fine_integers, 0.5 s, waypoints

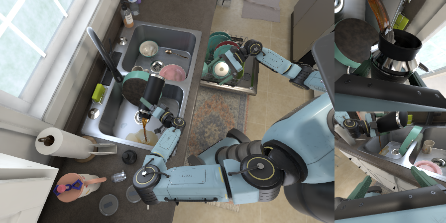R 447 -20 1034, 8 84 -53, 100 -9 0, 110. L 503 365 1026, 95 25 -20, 10 38 92, 84. Camera 161 431 1833, 29 -15 -95, -52 -85 -3
44669,-2023,103396,-16935,-15465,-9407,10971,50280,36491,102620,8780,16908,10465,8375

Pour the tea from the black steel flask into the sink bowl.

44649,-2043,103409,-16933,-15466,-9412,10972,50531,37410,102939,6408,17353,9233,7432
